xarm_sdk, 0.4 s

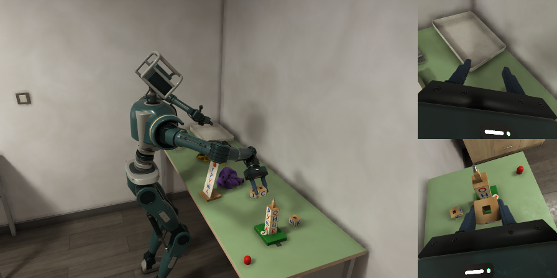R 439 -503 196, -2 -73 -69, -100 3 0, 44. L 524 435 226, 62 53 -57, 66 -76 1, 70. Base. Camera -297 -1579 1013, 35 85 -39, 93 -38 2
right.set_servo_cartesian([439.0, -502.9, 196.2, -179.9, -46.6, -92.0])
right.set_gripper_position(343)
left.set_servo_cartesian([523.9, 435.0, 226.3, 179.2, -55.1, 41.6])
left.set_gripper_position(541)
base.move(0.0, 0.0, 0.0)

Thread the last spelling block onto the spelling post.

right.set_servo_cartesian([450.0, -521.2, 221.1, -179.9, -46.6, -90.5])
right.set_gripper_position(298)
left.set_servo_cartesian([523.6, 435.2, 226.2, 179.2, -55.1, 41.6])
base.move(0.0, -0.1, 0.0)
